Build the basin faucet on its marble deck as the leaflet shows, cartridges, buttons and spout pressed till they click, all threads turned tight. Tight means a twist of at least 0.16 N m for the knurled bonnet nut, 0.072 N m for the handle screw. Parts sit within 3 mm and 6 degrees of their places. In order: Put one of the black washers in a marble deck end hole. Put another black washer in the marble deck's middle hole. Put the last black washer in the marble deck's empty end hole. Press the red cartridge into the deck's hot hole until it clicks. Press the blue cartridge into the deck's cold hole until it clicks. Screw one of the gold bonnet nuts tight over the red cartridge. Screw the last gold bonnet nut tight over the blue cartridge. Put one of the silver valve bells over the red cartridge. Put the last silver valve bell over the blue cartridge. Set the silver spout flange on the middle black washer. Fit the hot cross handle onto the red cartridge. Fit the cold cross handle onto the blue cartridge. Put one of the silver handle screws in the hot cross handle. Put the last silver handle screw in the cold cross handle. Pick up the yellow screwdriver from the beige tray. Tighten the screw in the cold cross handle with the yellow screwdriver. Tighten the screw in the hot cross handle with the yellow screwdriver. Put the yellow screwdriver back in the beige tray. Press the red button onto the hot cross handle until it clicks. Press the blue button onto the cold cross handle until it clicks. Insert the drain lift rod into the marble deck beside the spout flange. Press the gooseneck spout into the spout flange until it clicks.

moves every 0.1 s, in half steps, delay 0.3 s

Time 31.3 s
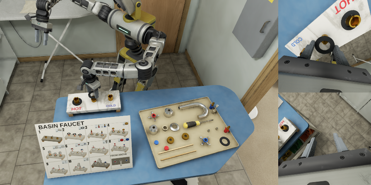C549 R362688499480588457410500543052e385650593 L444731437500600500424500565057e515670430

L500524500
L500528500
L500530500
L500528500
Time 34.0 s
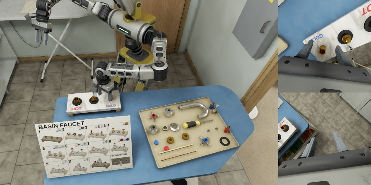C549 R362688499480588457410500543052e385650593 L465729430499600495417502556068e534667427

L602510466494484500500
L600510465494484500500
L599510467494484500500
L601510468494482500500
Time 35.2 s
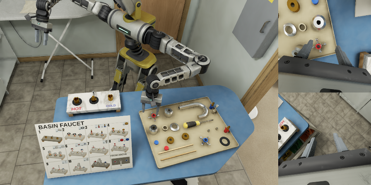C549 R362688499480588457410500543052e385650593 L531735410502598481402506520068e593675450

L599510467494484500500
L601510468494484500500
L602508466493482502500e519510540
L602508466493482502500e516508535
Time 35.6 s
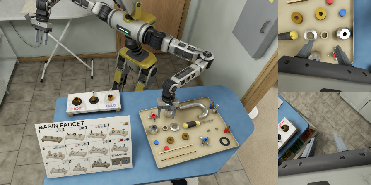C549 R362687499480588457410500543052e385650593 L553737403504597477400506507068e602678463

L602508466494484500500e512510529
L601508468494484500500
L599510467494484500500
L601510468494482500500
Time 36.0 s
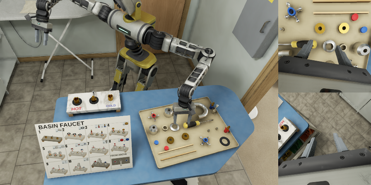C549 R362688499480588457410500543052e385650593 L575739396506596473400505494068e607679472

L601508468493482502500
L601508468492484499500e497510495
L601508468492484499500
L600508465494484500500
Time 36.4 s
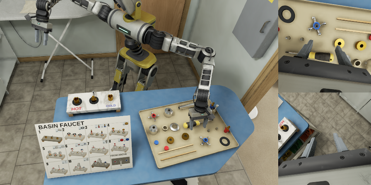C549 R362688499480588457410500543052e385650593 L598741389509595470402503481068e608680475

L599510467494484500500
L595510468494484500500
L588510470494484500500e476504452
L562512478496490501500
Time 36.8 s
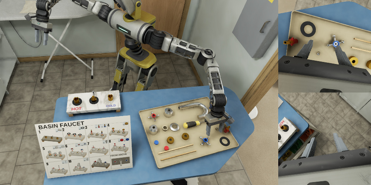C549 R362688499480588457410500543052e385649593 L620743382512594467405502469068e607681473

L534514486496494499500
L515510494
hold
hold
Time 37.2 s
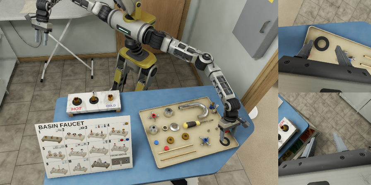C549 R362688499480588457410500543052e385650593 L636746378515592465408500461068e602681463

hold
L500516500
L499532502
L497540501
L499540502
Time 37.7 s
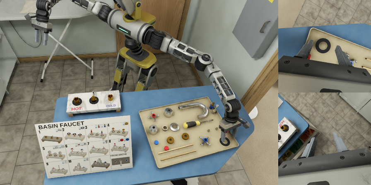C549 R362688499480588457410500543052e385650593 L637746377516592464408500460068e601681462

L500530500
L500520500
L500510500
hold
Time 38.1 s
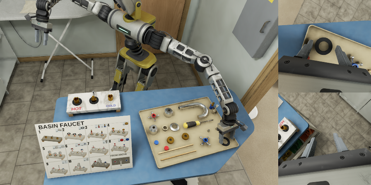C549 R362688499480588457410500543052e385650593 L637753378516592464408500460068e600682460

hold
hold
L502500501500500500484
hold
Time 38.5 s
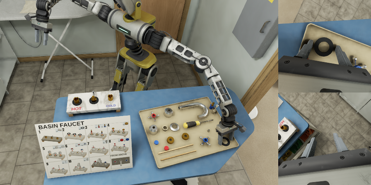C549 R362688499480588457410500543052e385650593 L637757377516592464408500460068e599682458

L500500500
L500502500500500500493
hold
hold
L500492500
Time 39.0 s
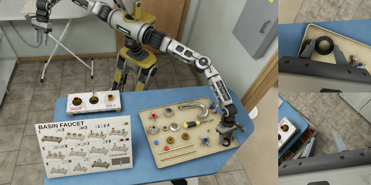C549 R362688499480588457410500543052e385650593 L637757377516592464408500460055e599682458

L500482500
L500484500
hold
hold
hold
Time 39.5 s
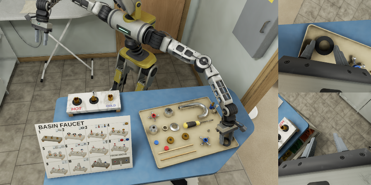C549 R362688499480588457410500543052e385650593 L637755377516592464408500460055e599682459

L496478501
L488456498
L464446495502504501500
L435448487502506501500
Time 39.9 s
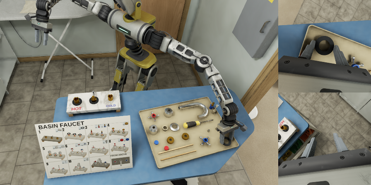C549 R362688499480588457410500543052e385650593 L637754377516592464408500460055e599681459

L412462480500508500500e507498511
L402480478500508500500e500502500
L396488479500510500500
L393490480500510500500
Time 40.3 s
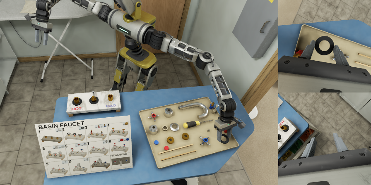C549 R362688499480588457410500543052e385650593 L627743375515592464407500463055e602679464

L395490480499510502500
L395490480499510502500
L396492485500510500500
L394490489500510500500
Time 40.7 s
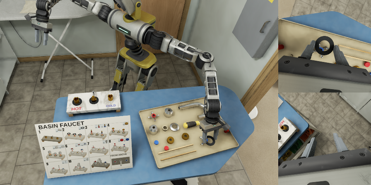C549 R362688499480588457410500543052e385650593 L607740371513592463405501469055e602679463

L394490497500510500500
L395490506500508500500
L396490515500508500500
L396490523500510500500
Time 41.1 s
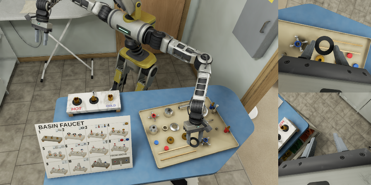C549 R362688499480588457410500543052e385650593 L582738367510592462403500477055e598677457

L399492532499510502500
L403492540501508503500
L407492547502508501500
L411492555500508500500
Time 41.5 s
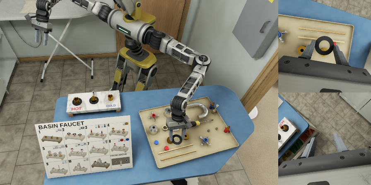C549 R362688499480588457410500543052e385650593 L559736370507592461401501483055e594676452

L414494563500506500500
L419494568500506500500
L421494569500506500500
Re500500500 L422494571500506500500e472488476
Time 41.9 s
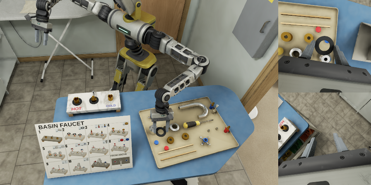C549 R362688499480588457410500543052e385650593 L539734381505592460401500489055e592675449

L422494571502506501500
L423492569502506501500
L422496571503506499500
L420494571500506500500
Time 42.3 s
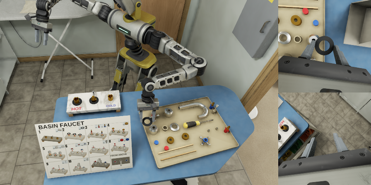C549 R362688499480588457410500543052e385650593 L521732396503592460400500493055e587674445

L421494573500506500500e428484462
L421494573500506500500e426480463
L422492571500508500500e412482467
L422494571500508500500e406484472
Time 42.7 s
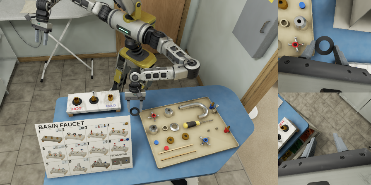C549 R362688499480588457410500543052e385650593 L504731411502592460400501497055e576671437

L422494571502506501500e400484478
L422494571502506501500
L425494568502506501500
L431496562500506500500
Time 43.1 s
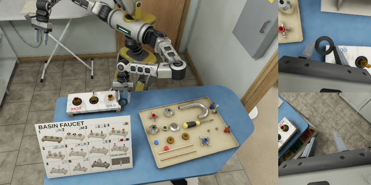C549 R362688499480588457410500543052e385650593 L486730427500592460400501503055e557667429

L452504545
L472512527
L488510511
hold
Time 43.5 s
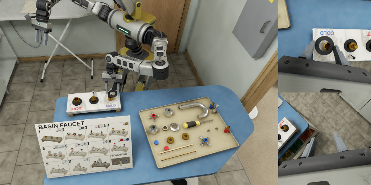C549 R362688499480588457410500543052e385650593 L471729440498592460400501507055e535666427

hold
hold
L499510491
L499520483
L501522485
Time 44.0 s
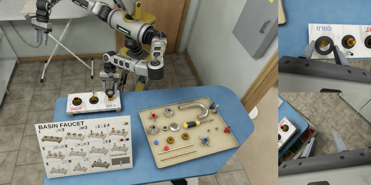C549 R362688499480588457410500543052e385650593 L468730443498592460400501507055e530667427

L501518496499500502500
L500518500e500502500
L500520500
L500524500
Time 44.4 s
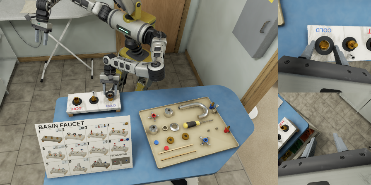C549 R362688499480588457410500543052e385650593 L468734440498592460400501507055e530668427

L500528500
L500526500
L500522500
L500512500
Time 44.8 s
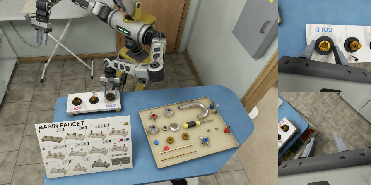C549 R362688499480588457410500543052e385650593 L468738440497592460400500507055e530670427

hold
hold
L500500500500500500513
hold
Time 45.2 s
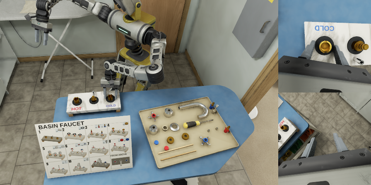C549 R362688499480588457410500543052e385650593 L468743440497592460400500507055e529673427

hold
hold
L500488500
L500466500
L508444494
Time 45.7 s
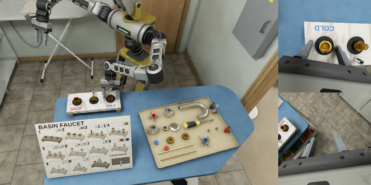C549 R362688499480588457410500543052e385650593 L468743440497592460400500507068e529673427

L520426483500498500500
L540434467503496499497e566464498
L563462449503494499500e588482501
L577488437502494501500e607498508
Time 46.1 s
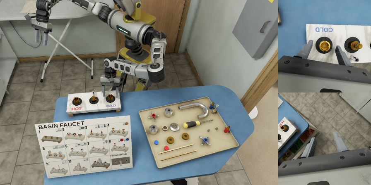C549 R362688499480588457410500543052e385650593 L469736440497592460400500507068e531669427

L583500432502494501500
L583502432502494501497
L581504434502492501500
L581504434503492499500
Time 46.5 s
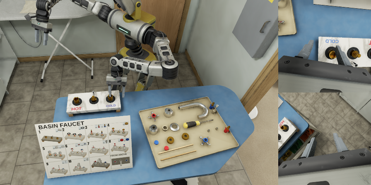C549 R362688499480588457410500543052e385650593 L481727430499592461400500503065e550665428

L581504434503492499500
L583504432502494501496
L583504432502494501500
L581504432502492501500
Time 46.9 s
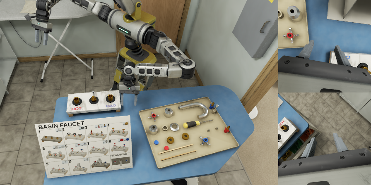C549 R362688499480588457410500543052e385650593 L499727416500593463400499498062e571669434

L581504434502492501500
L582502434502492501496
L582502434503492499500
L581504434503494499500
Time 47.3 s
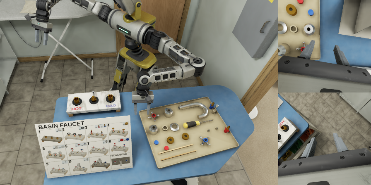C549 R362688499480588457410500543052e385650593 L518728401501594465400499493058e585673443

L582504434502494501500
L586504437502492501496
L588504443502492501500
L591504452502492501500
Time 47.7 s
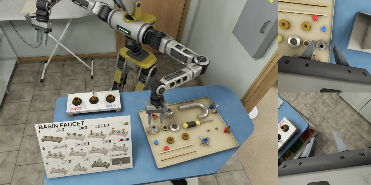C549 R362688499480588457410500543052e385650593 L534729389503594467401499488054e591675449

L597504460502490501500
L600504470502490501495
L604506479503490499500
Re500498500 L604504490503490499497e515510518
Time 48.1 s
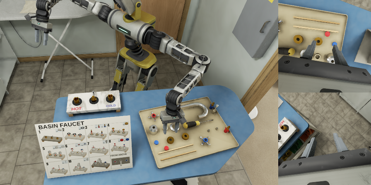C549 R362688499480588457410500543052e385650593 L555730375504595470402498482050e594675451

L603504500502488501500
L604506511504488501497
L605506520504488499500
L603504527504490499497
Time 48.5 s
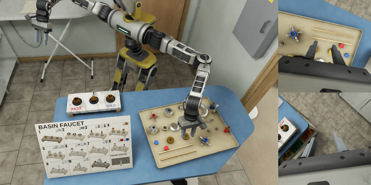C549 R362688499480588457410500543052e385650593 L578731371506596472403499474042e597676455

L600506535504490501500
L600506537504488501497e517512531
L599506539503488499500e515516524
L597506538504490499497
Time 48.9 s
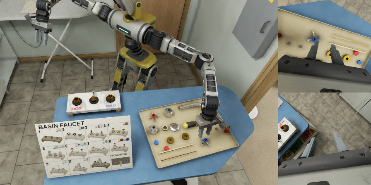C549 R362688499480588457410500543052e385650593 L600732375507597476406499466036e601678460

L599506539504490501500
L597506538504490501500
L593504537503490499500
L575508529503490499497
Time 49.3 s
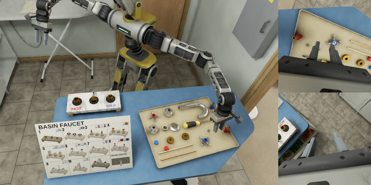C549 R362688499480588457410500543052e385650593 L622733384508597479409499459030e604680466

L547514517
L521514507
L508506502
hold
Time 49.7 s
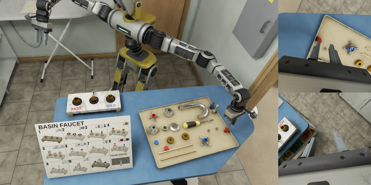C549 R362688499480588457410500543052e385650593 L641735392509598482412499452027e604680466

L500500500
hold
L499512502
L496530505502498501500e500514500
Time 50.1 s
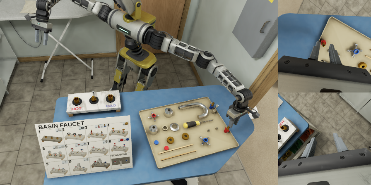C549 R362688499480588457410500543052e385650593 L644736393510598482413500451027e603680466

L496544505
L499550502500500500500
L502546501
L501532498
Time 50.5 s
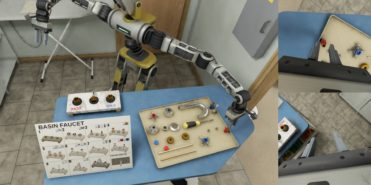C549 R362688499480588457410500543052e385650593 L643741394510598483413500451027e603681466

L500518500
L500508500
hold
hold
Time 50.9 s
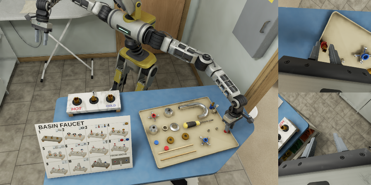C549 R362688499480588457410500543052e385650593 L644749394510598483413500451027e603683465

hold
L500500500500500500481
hold
hold
hold
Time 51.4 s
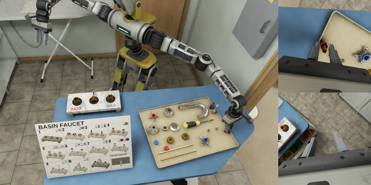C549 R362688499480588457410500543052e385650593 L644750394510598483413500451027e602684464

hold
L500500500500500500490
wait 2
L497478501
L493454502
L473438506
L449434509e522494547
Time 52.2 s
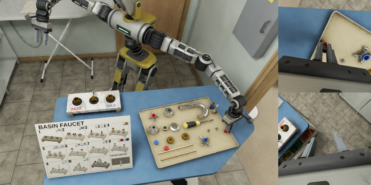C549 R362688499480588457410500543052e385650593 L644749394510598483413500451012e602684464

L424450515500502500500e522504547
L406474518
L395490518
L392494522502502501500
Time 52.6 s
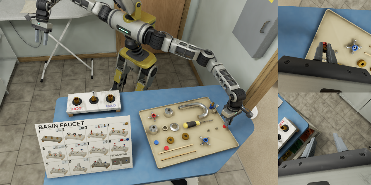C549 R362688499480588457410500543052e385650593 L636736395510598482413500451012e606681471

L392494522e505504516
L393494520501502503500e503508511
L393496520501504503500e500504500
L393494520e498500493
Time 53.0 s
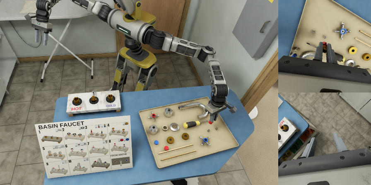C549 R362688499480588457410500543052e385649593 L613733399511598482412501452012e609681480

L391494519e495500484
L391494519501502503500
L393494520
L394494522502502501500
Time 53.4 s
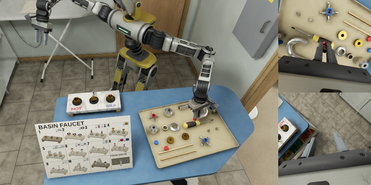C549 R362688499480588457410500543052e385650593 L590732403510598482411501454012e609682481

L395492520500504500500
L395492520e477492448
L395492520e467494439
L395492520502502501500
